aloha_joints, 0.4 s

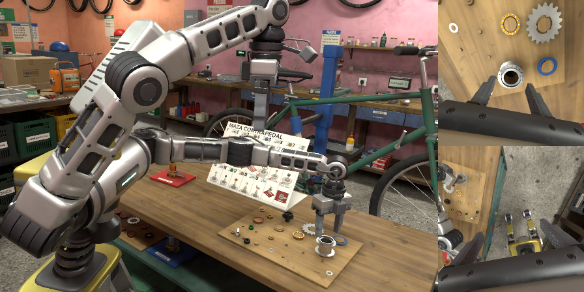R joints 150 -12 -132 38 -15 112 -138, 403 26 497, 0 0 -100, 0 -100 0, 110. L joints 84 26 -83 35 -97 88 132, 613 313 93, 0 0 -100, 84 55 0, 60. Torso joints 406. Base. Camera 448 -691 661, -17 94 -31, 98 19 3
[1.465, 0.461, -1.443, 0.617, -1.691, 1.536, 2.301, 0.54, 2.618, -0.217, -2.301, 0.670, -0.270, 1.948, -2.411, 1.00, 0.406, 0.000, 0.000, 0.000]

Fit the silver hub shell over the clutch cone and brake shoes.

[1.446, 0.435, -1.446, 0.564, -1.691, 1.522, 2.284, 0.54, 2.618, -0.216, -2.302, 0.670, -0.270, 1.948, -2.411, 1.00, 0.406, 0.000, 0.000, 0.000]
